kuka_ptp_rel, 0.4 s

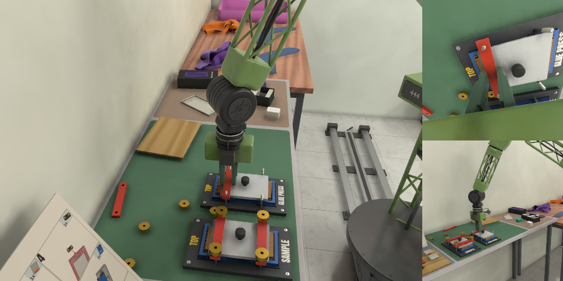R joints -2 50 105 1 25 -60, 856 33 854, 0 0 -100, -88 47 1, 18. Torso joints 708. Base. Camera 1140 674 1470, -29 -77 -57, -94 34 0

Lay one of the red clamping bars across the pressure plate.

PTP_REL {A1 -0.04, A2 -0.03, A3 -0.01, A4 -0.35, A5 0.08, A6 0.33}
GRIP(32.6)
